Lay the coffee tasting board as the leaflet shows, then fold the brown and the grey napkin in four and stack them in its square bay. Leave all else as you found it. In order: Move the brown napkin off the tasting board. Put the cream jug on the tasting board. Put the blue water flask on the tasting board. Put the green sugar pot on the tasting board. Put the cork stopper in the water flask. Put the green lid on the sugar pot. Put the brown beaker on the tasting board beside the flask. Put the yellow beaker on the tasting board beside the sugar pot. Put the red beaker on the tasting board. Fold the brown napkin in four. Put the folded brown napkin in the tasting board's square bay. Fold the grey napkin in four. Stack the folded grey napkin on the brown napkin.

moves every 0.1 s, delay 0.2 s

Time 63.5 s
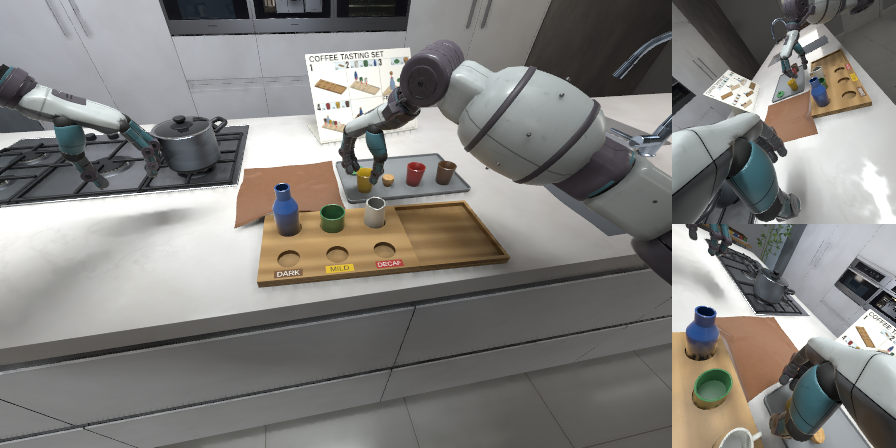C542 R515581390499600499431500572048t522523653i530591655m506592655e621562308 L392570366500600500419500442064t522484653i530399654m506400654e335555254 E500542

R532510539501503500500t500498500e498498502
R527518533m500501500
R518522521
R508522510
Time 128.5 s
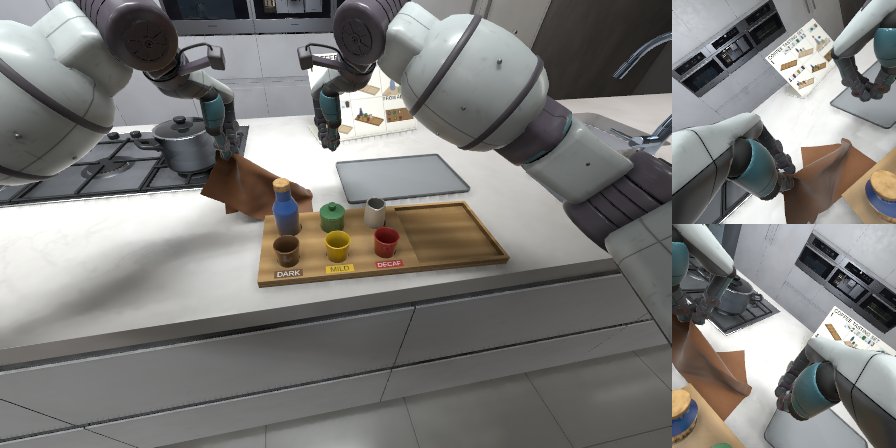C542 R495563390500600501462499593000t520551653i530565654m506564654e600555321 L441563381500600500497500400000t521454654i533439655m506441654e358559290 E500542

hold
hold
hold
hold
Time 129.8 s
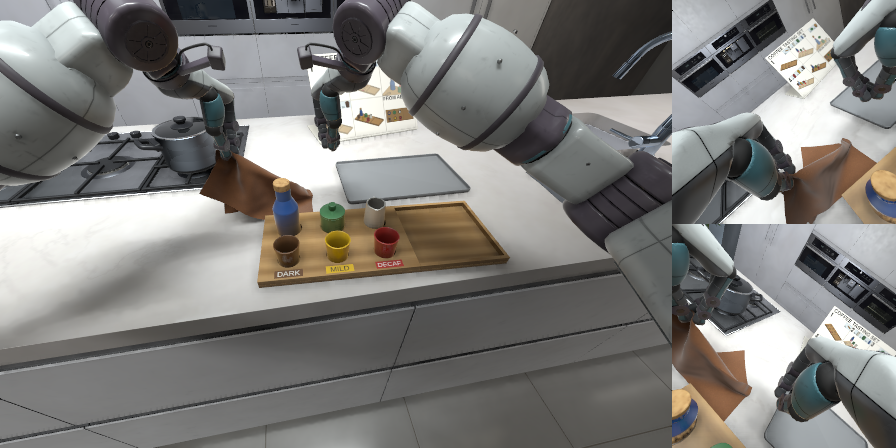C542 R494564391500600501463500593000t520551653i530565655m506564654e600555321 L441563381500600500497500400000t521454654i533439655m506441654e358559290 E500542

R482523509499498500500t501474501i501528501m500522501
R482523510t500475500i500522500m500523500
R483523510500498500500t500485499i499514499m500514499
R483524509i499505499m500508499
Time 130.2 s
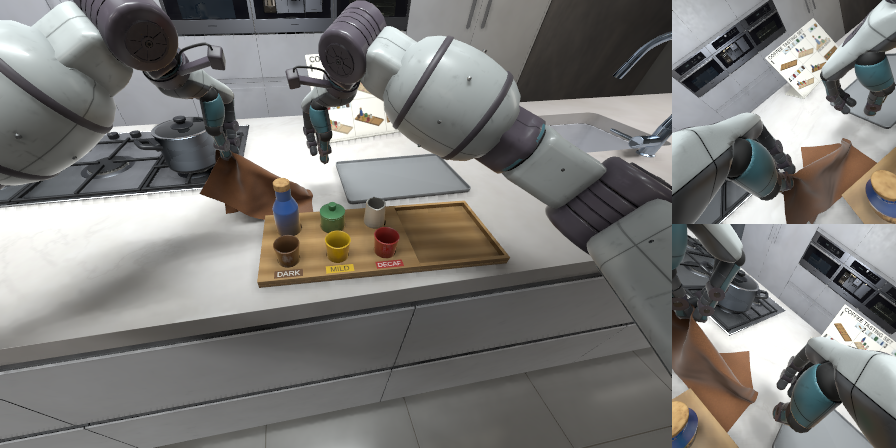C542 R488572394500600499461501592031t521532654i531586656m506582655e596558322 L441563381499600500497500400000t521454654i533439655m506441654e358559290 E500542

R484523509t501499500
R484524508500499501500i499500500
R485524506500498501500i500499500
R487523504e492508501
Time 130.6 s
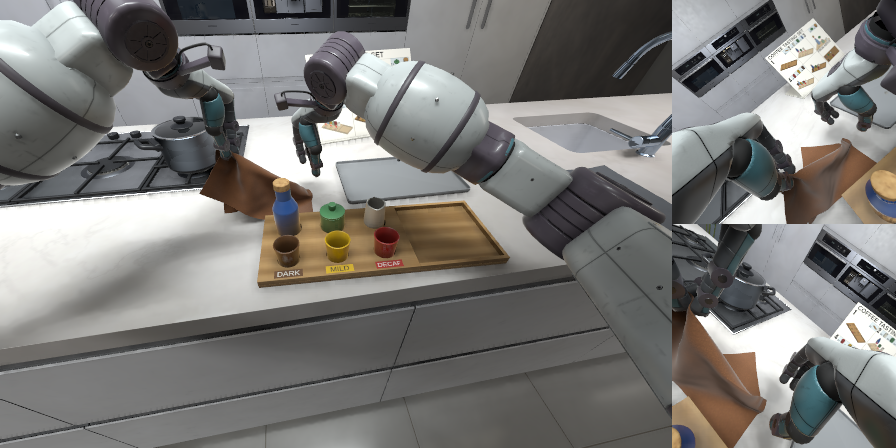C542 R481581398501600499459501591051t521522653i530594655m506593654e590563323 L441563381499600500497500400000t521454654i533439655m506441654e358559290 E500542

R488521502
R490519500
R492518499
R495511499
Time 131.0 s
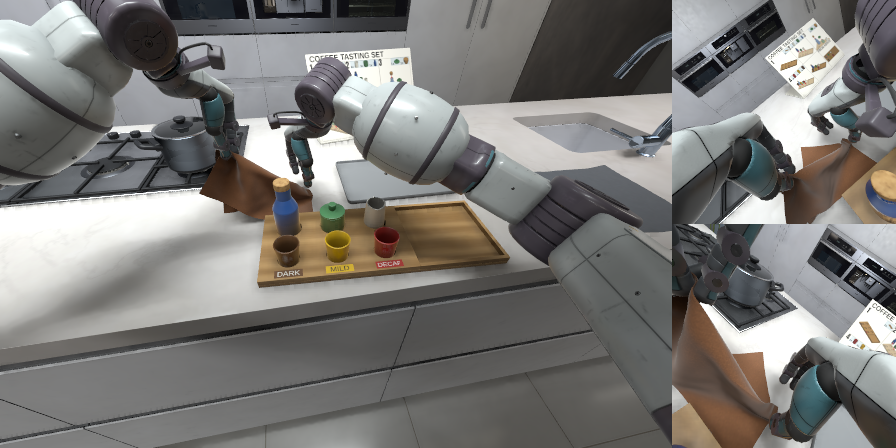C542 R476590399500600499458501591050t521523653i530593655m506593654e586566324 L441563381499600500497500400000t521454654i533439655m506441654e358559290 E500542

hold
hold
hold
R497506498
R494512497
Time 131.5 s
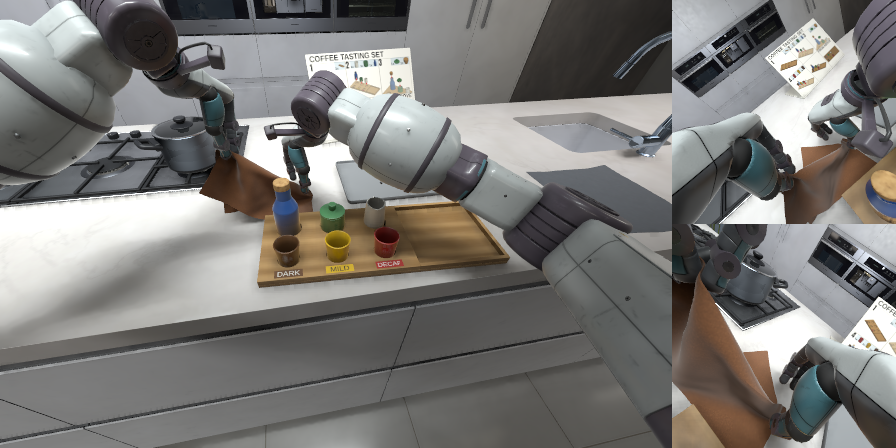C542 R474594399500600499458501591050t521523653i530593655m506593654e584569324 L441563381500600500497500400000t521454654i533439655m506441654e358559290 E500542

R494517497
R497517498
R499516499
R500514499
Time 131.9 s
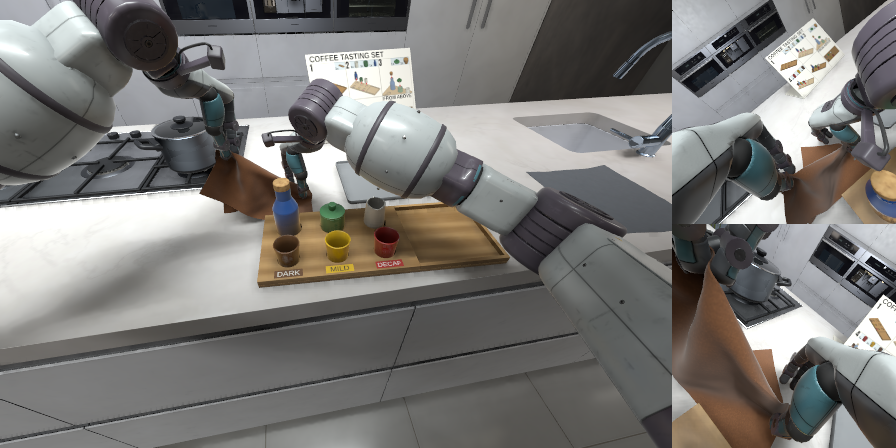C542 R472599398500600499458501591050t521523653i530593655m506593654e584572323 L441563381500600500497500400000t521454654i533439655m506441654e358559290 E500542

R500509500
hold
hold
Rt500502500i500498500m500499500
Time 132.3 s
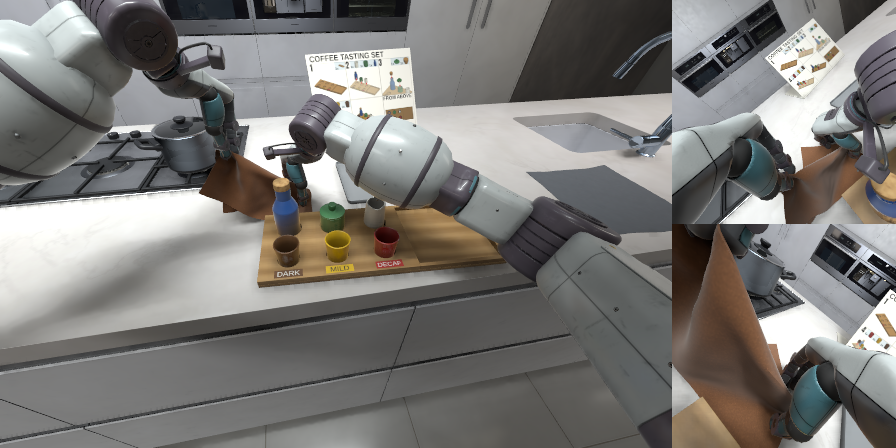C542 R472603398500600499458501591050t521523653i530593655m506593654e584574322 L441563381500600500497500400000t521454654i533439655m506441654e358559290 E500542

Rt500505500i500495500m500496500
Ri500495500
Rt500504500i500495500m500496500
Rt500504500i500494500m500496500
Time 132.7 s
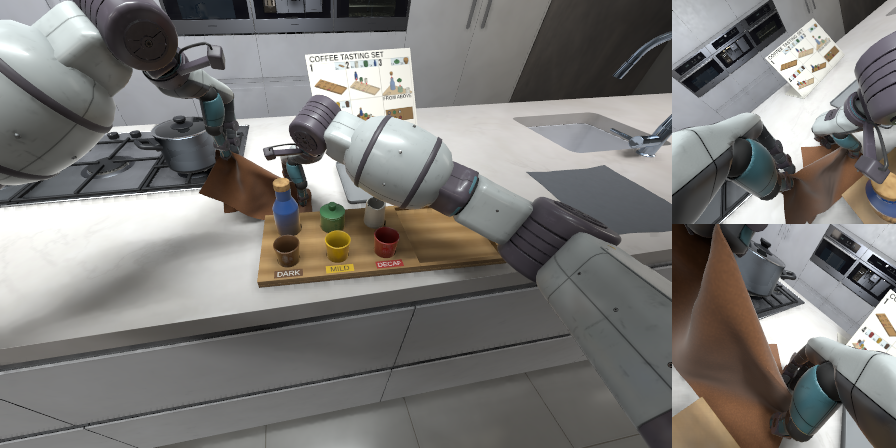C542 R472603398500600499458501591045t522525653i530590655m506591654e584575322 L441563381500600500497500400000t521454654i533439655m506441654e358559290 E500542

Ri500494500m500496500
Rt500504500i500494500m500496500
Rt500504500i500494500m500496500
Rt500504500i500494500m500496500
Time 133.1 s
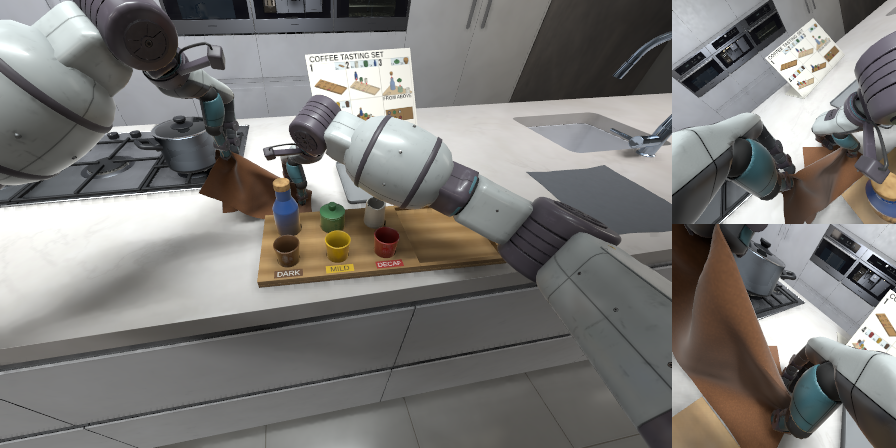C542 R472603398500600499458501591036t522529653i530584655m506586654e584575322 L441563381500600500497500400000t521454654i533439655m506441654e358559290 E500542

Rt500504500i500494500m500496500
Rt500504500i500494500m500496500
Rt500504500i500494500m500496501
Rt499505500i500494500m500496501
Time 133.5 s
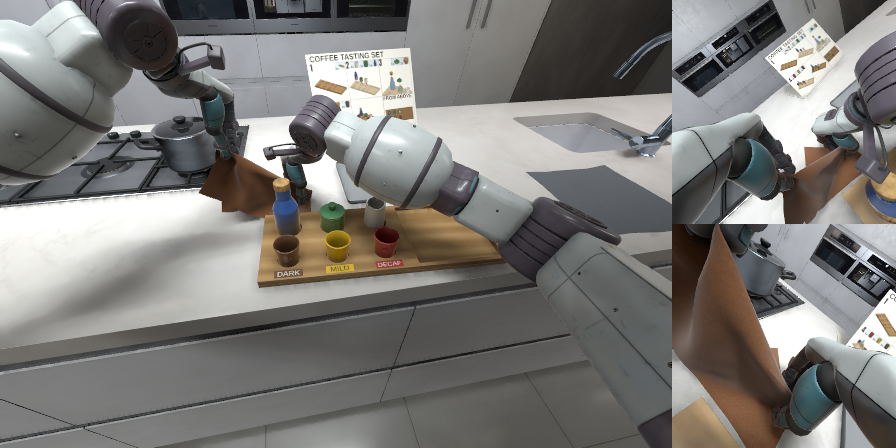C542 R472603398500600499458501591024t522534653i530576655m506581654e584575322 L441563381500600500497500400000t521454654i533439655m506441654e358559290 E500542

Rt499505500i500494500m500495500
Rt500505500i500493500m500494500
Rt500505500i500493500m500494500
Rt500505500i500493499m500494500
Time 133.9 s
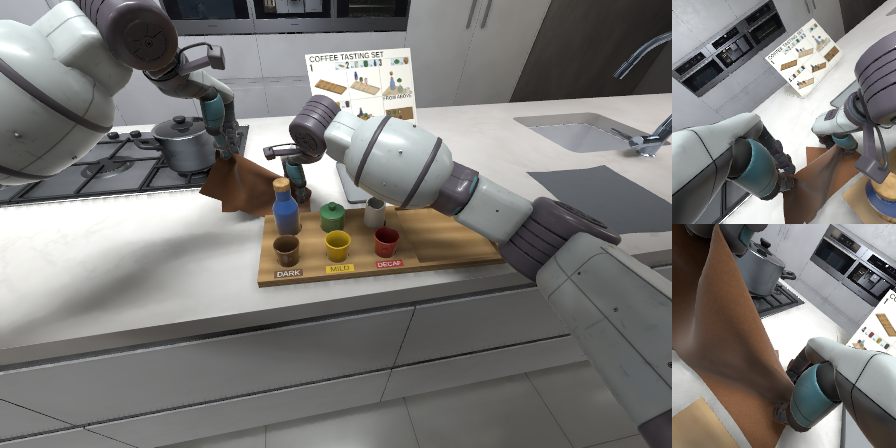C542 R472603398500600499458501591014t521539653i530570655m506577655e584574322 L441563381500600500497500400000t521454654i533439655m506441654e358559290 E500542

Rt500505500i500494499m500494500
Rt500505500m500494500
Rt500506500m500494500
Rt500503499m500494499
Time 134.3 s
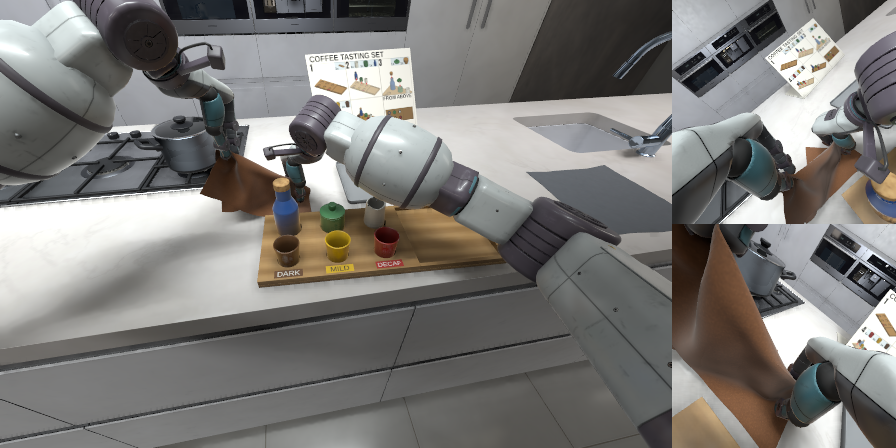C542 R472603398500600499458501591002t521544654i530563655m506569655e584575322 L441563381500600500497500400000t521454654i533439655m506441654e358559290 E500542

Rt501508497i499495498m500497498
Rt502519494i499488496m501495497
Rt503530489i498482492m501493496
Rt504533487i498481491m501492496
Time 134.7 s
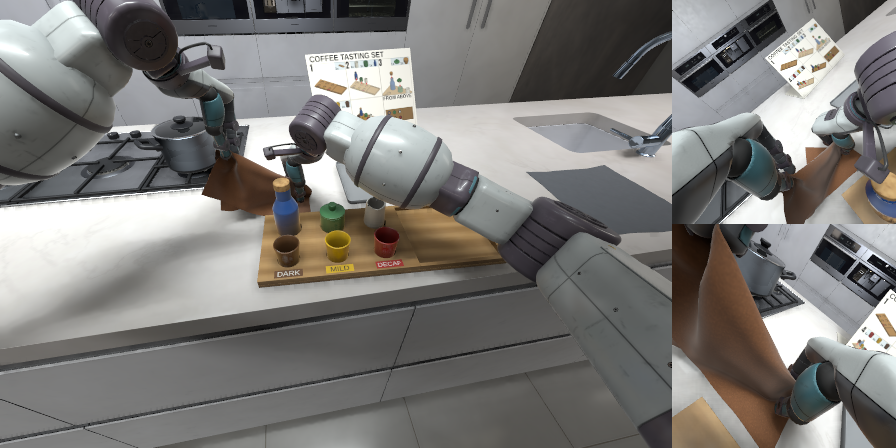C542 R472603398500600499458501591000t521543654i530561654m506563654e584574322 L441563381500600500497500400000t521454654i533439655m506441654e358559290 E500542

hold
Ri495482492
hold
Rt504529488i496480491
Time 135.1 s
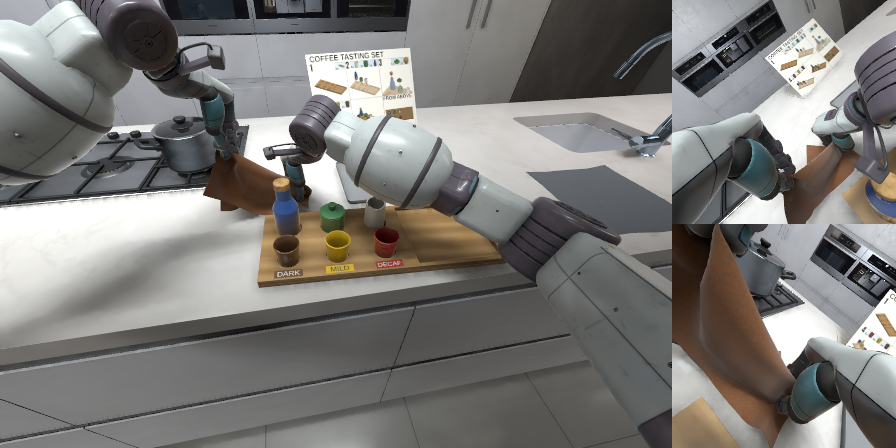C542 R472603398500600499458501591000t521548653i533561654m506562653e584574322 L441563381500600500497500400000t521454654i533439655m506441654e358559290 E500542

hold
R503497499
R510488498i497481491e510492499
R517479497e515487499
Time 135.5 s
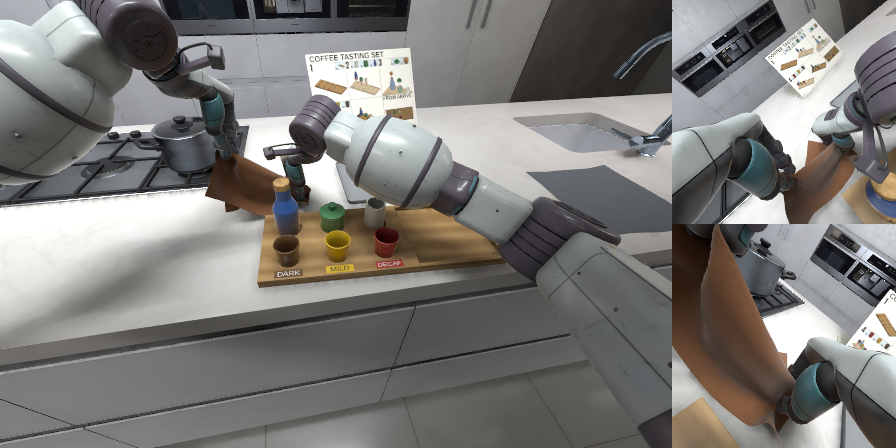C542 R472603398500600499458501591000t520547653i531561654m506562654e584574322 L441563381500600500497500400000t521454654i533439655m506441654e358559290 E500542

R522472496
R523470494
R522467495
R520467494
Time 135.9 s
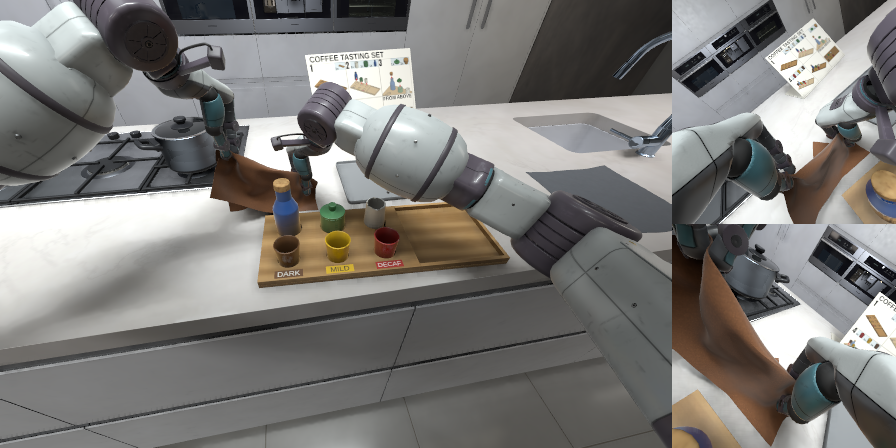C542 R478596397500600500458500591000t519548653i531562655m506562654e589571322 L441563381500600500497500400000t521454654i533439655m506441654e358559290 E500542

R517466493500502499500
R515465492e511480500
R513463492500503500500e509478501
R511465492
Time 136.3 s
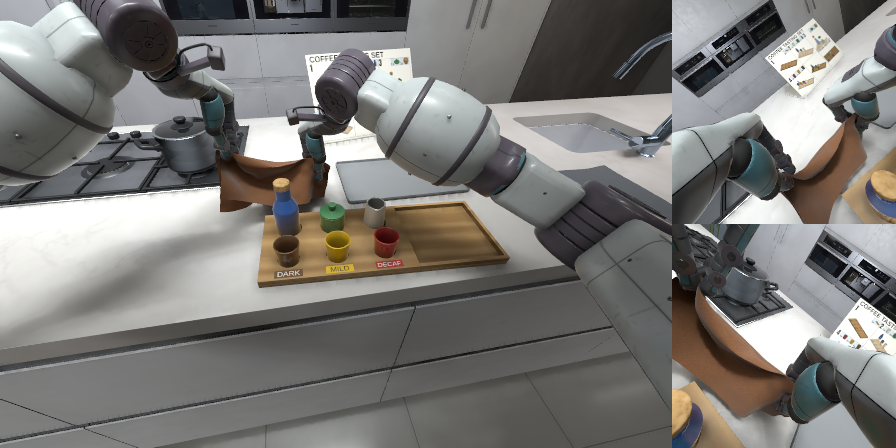C542 R486583394500600500459500591000t519548653i531562655m506562654e595565321 L441563381500600500497500400000t521454654i533439655m506441654e358559290 E500542

R509469493500502499500
R505477494500502499500
R502488497
hold
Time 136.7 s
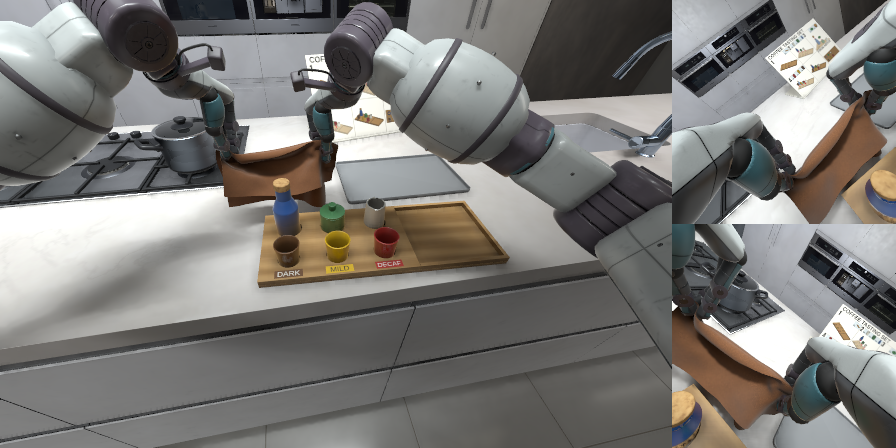C542 R491568390500600501462499592000t519548653i531562655m506562654e599557321 L441563381500600500497500400000t521454654i533439655m506441654e358559290 E500542

hold
hold
R507501501
R512501502
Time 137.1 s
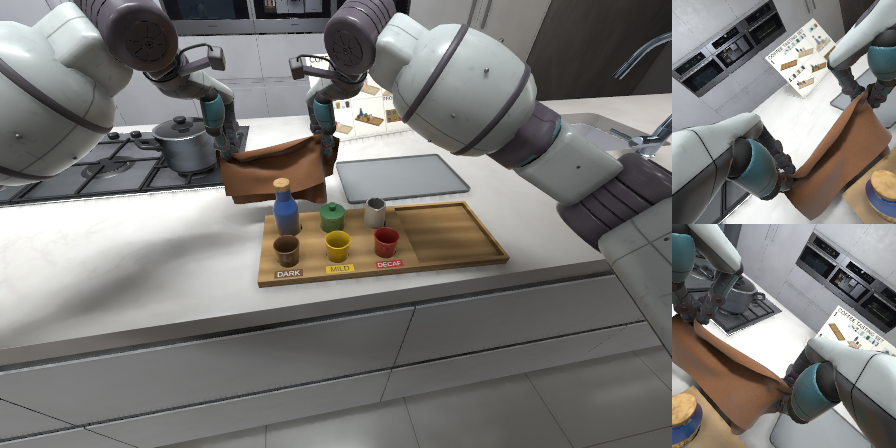C542 R492566390500600501463500593000t519548653i531562655m506562654e599556321 L441563381500600500497500400000t521454654i533439655m506441654e358559290 E500542

R511501502
hold
hold
L499500500
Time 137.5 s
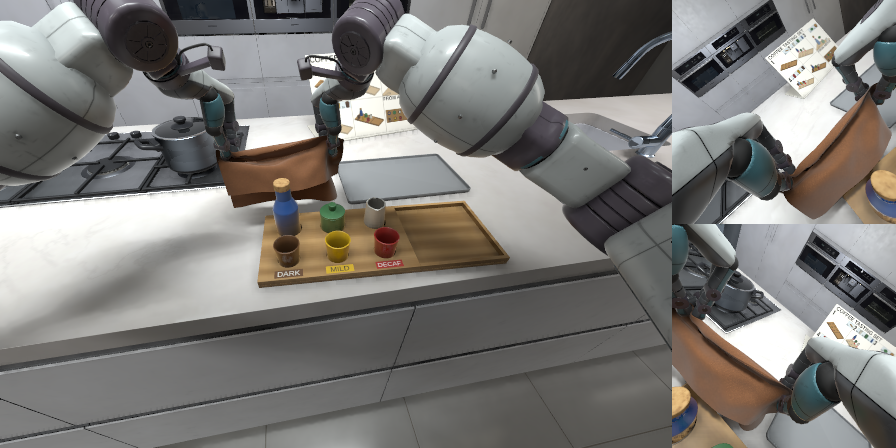C542 R495566391501600501463500593000t519548653i531562655m506562654e601557320 L441563381500600500497500400000t521454654i533439655m506441654e358559290 E500542

hold
R501501502 L500501501
R500508509 L499508509
R497517518 L497518518
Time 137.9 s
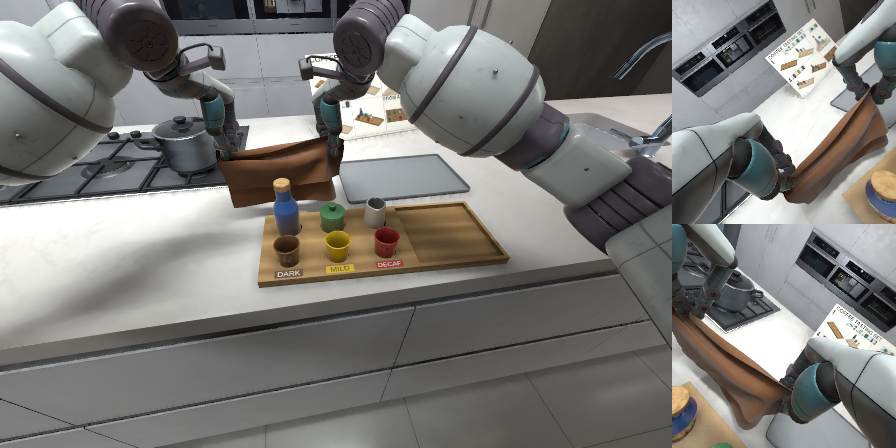C542 R495566391501600501463500593000t519548653i531562655m506562654e601557320 L441563381500600500497500400000t521454654i533439655m506441654e358559290 E500542

R495525526 L495527526
R494528530 L494531530
R494528531e488508504 L493531532e506510503
R495528530e487507504 L494530531e507509504
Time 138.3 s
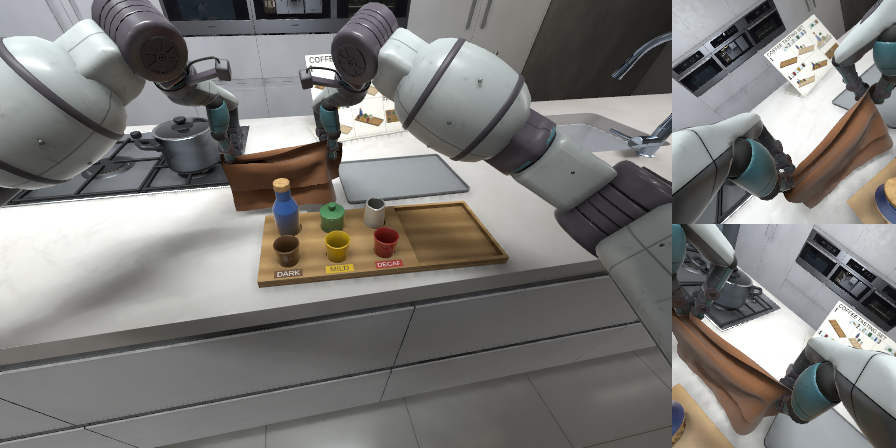C542 R494572397501600500463500593000t519548653i531562655m506562654e598559321 L440569387500600500497500400000t521454654i533439655m506441654e360561291 E500542

R495527530500500501500 L495531531e508510505
R494529530 L495531531
R494529532 L494532532
R494528531 L494532532
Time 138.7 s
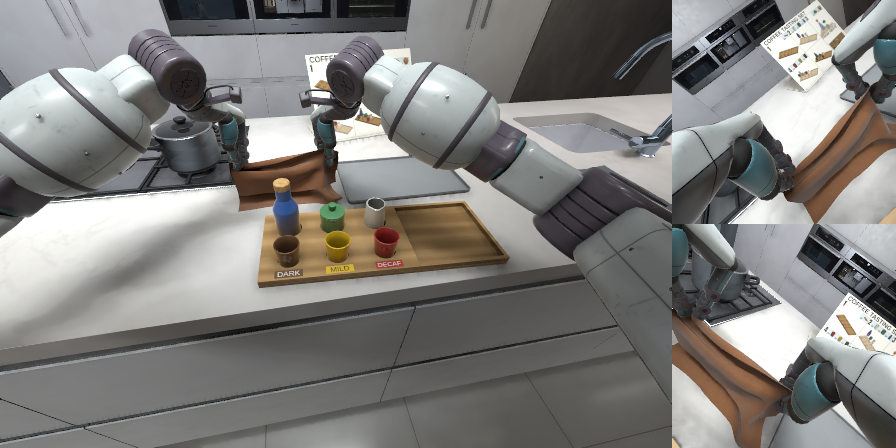C542 R491585411500600499463501593000t519548653i531562655m506562654e590564323 L437583401500600499497499400000t521454654i533439655m506441654e364566294 E500542

R495528531 L493532531501500499500
R495527529 L494530530
R495524526 L495526526501500500500
R496518520t505528489i498480491 L497520521t504470488
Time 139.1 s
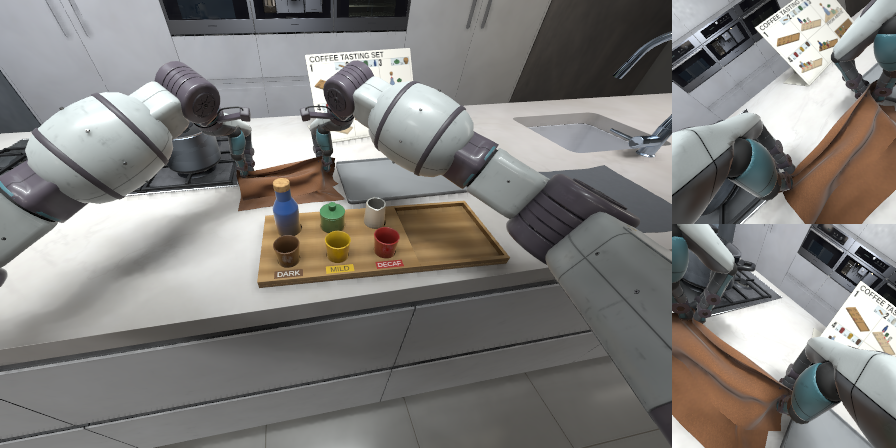C542 R489595422500600498463502593000t519548653i531562655m506562654e584566324 L435594412500600499497499400000t521454654i533439655m506441654e368570296 E500542

R498510511t504518493i498489495m500499498 L497512512t503479492i496510495m500501498
R499503504t503501498i499508501m500510500 L499505504t501497497i497493499m500488500
R500501500t502488500i500516500m500517501 Lt501510499i498483500m500481501
Rt503485501i501518500m500515501 Lt502514500i498482500m500485500
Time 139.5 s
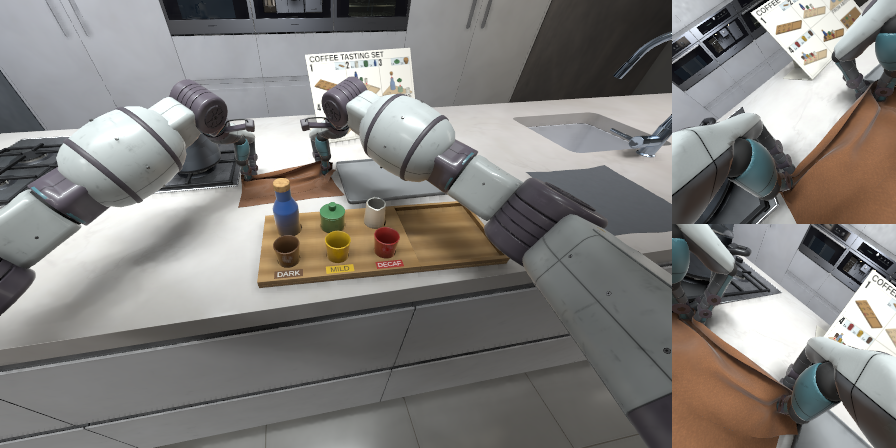C542 R488603430500600499463501593000t519549653i529563655m506564653e577568325 L434603421500600499497499400000t520453653i532437655m506439653e373573299 E500542

Rt501485502i501517500m500511501 Lt501514502i499484501m500486501
Rt500494501i500506500 Lt500506501i499494500m500494501
Rm500502500 Li500499500m500497501
hold
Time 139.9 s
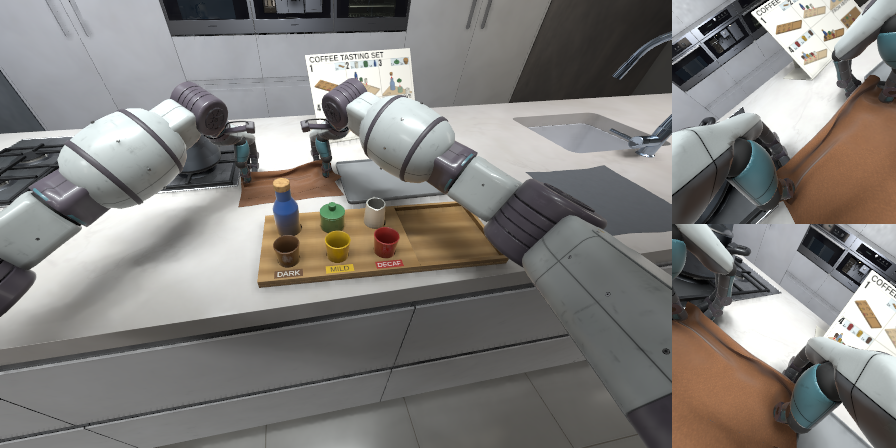C542 R488603430500600499463500593024t521536653i530581655m506580654e577569325 L434603421500600500497500400023t522464653i530420655m506422654e372573299 E500542

Lt500499500
hold
Rt500503500i500498500
Rt500504500i500496500m500496500
Rt500505499i500497499m500499500
R500501500t500501500i500498500
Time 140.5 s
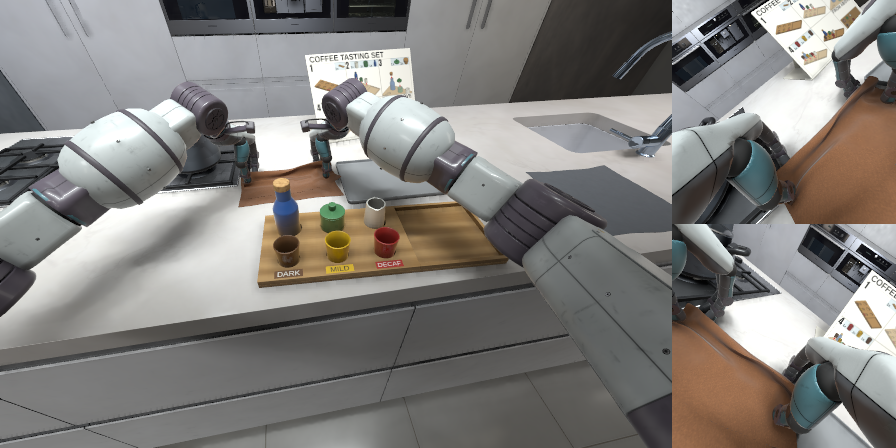C542 R488603430500600500463500593026t521535654i530581655m506582654e577569325 L434603421500600500497500400026t522465653i530418655m506419655e372573299 E500542

Rt500501500i500499500m500498500
Rt500504499i500497500m500498500
Rt501508498i500494498m500497499
R499501499t501506498i500496498m500499499
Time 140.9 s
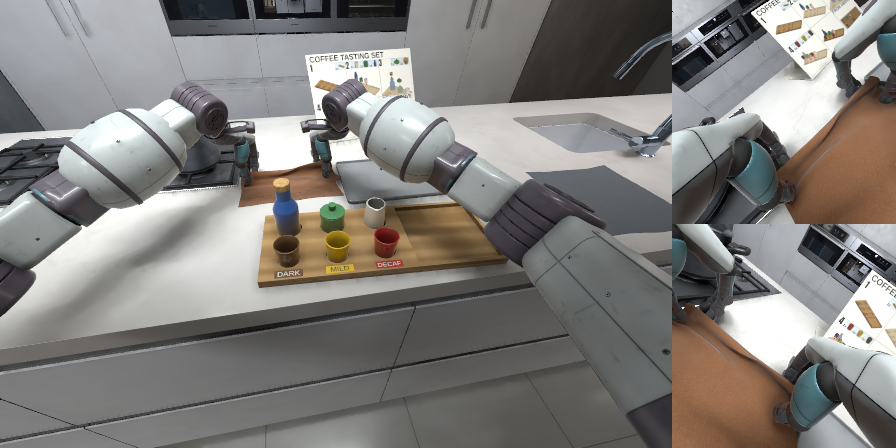C542 R488603430500600500463500593020t521538653i530578655m506579654e577569325 L434603421500600500497500400026t522465653i530418655m506419655e372573299 E500542

R499501498t500500499i500501500
R499501497t499491501i500508501m500504500
R500501497t499492502i500506502m500502501
R500501497t500492502i500506501m500505501
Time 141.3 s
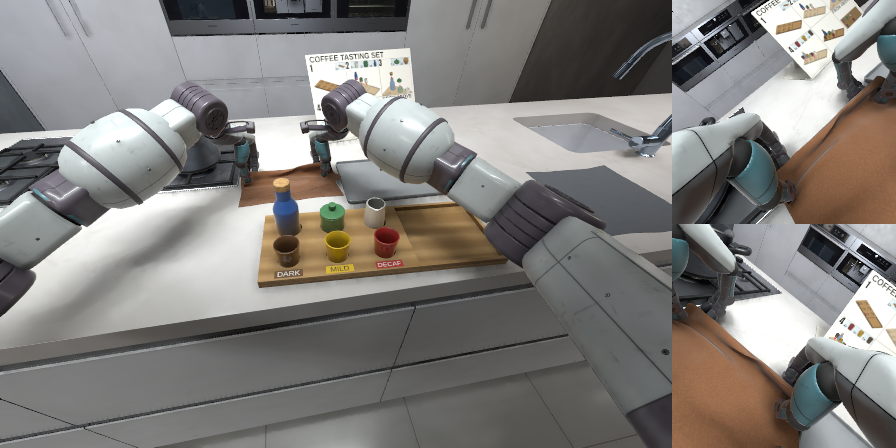C542 R487604430500600500463500593013t522543651i530575654m506578653e577569325 L434603421500600500497500400026t522465653i530418655m506419655e372573299 E500542

R500501497t500497501i500502501m500501501
R500502496t500495500i500505500m500504500
R499502496t500499500i500501500m500499500
R499501497t500496500i500504500m500502500
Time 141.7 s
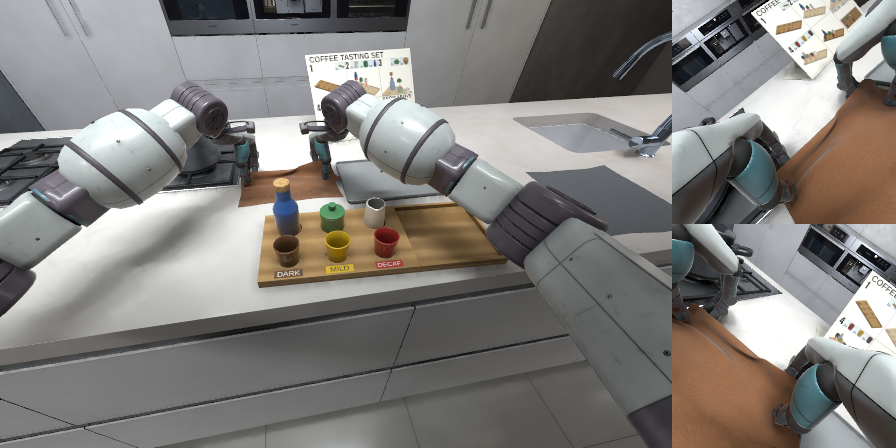C542 R487604429500600500463500593026t521535653i530581655m506582655e578570325 L434603421500600500497500400026t522465653i530418655m506419655e372573299 E500542

R499501497i501502500m499500500
R500501497t501494500i501505499m500504500
R500501497t501497500i501502500m500501500
R499501497t501495500i500505500m500504500
